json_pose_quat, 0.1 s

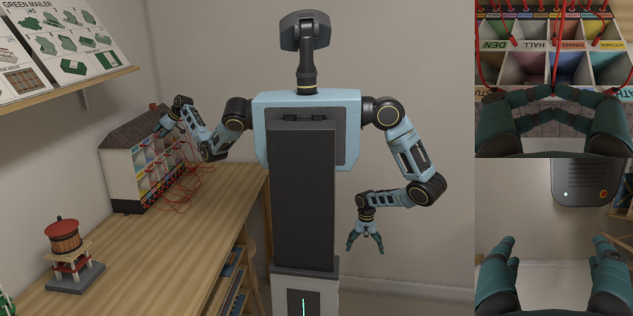R 265 -199 728, 0 0 -100, 0 100 0, 112, tips 19 -66 131, 19 66 131, -19 66 131, -19 -66 131. L 397 737 1159, 0 71 -70, -100 1 0, 2, tips 19 8 109, 19 -10 109, -19 -6 108, -19 5 108. Base. Camera -1128 -127 1681, 89 28 -36, 27 -96 -8
{"right": {"position": [0.265, -0.199, 0.728], "rotation": [0.001, 0.000, -1.000, 0.001], "gripper": 0.112, "thumb": [0.019, -0.066, 0.131], "index": [0.019, 0.066, 0.131], "middle": [-0.019, 0.066, 0.131], "ring": [-0.019, -0.066, 0.131]}, "left": {"position": [0.397, 0.737, 1.159], "rotation": [0.273, -0.650, 0.655, 0.272], "gripper": 0.002, "thumb": [0.019, 0.008, 0.109], "index": [0.019, -0.010, 0.109], "middle": [-0.019, -0.006, 0.108], "ring": [-0.019, 0.005, 0.108]}, "base": [0.000, 0.000, 0.000]}

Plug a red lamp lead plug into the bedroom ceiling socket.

{"left": {"position": [0.396, 0.747, 1.153], "rotation": [0.274, -0.650, 0.655, 0.272], "gripper": 0.000, "thumb": [0.019, 0.000, 0.103], "index": [0.019, 0.002, 0.100], "middle": [-0.019, 0.003, 0.101], "ring": [-0.019, -0.004, 0.101]}, "base": [0.000, 0.000, 0.001]}
